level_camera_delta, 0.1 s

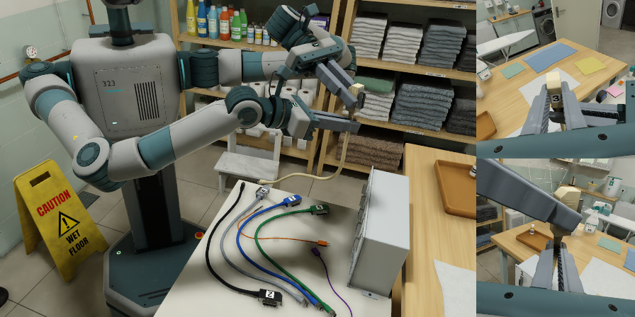R 260 394 680, 95 25 18, 19 -4 -98, 8. L 254 330 679, 55 40 -73, -80 1 -60, 19. Camera 821, 1 59 81, 100 -1 0

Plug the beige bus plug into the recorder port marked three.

R500500500500500500492 L500500500500500500481
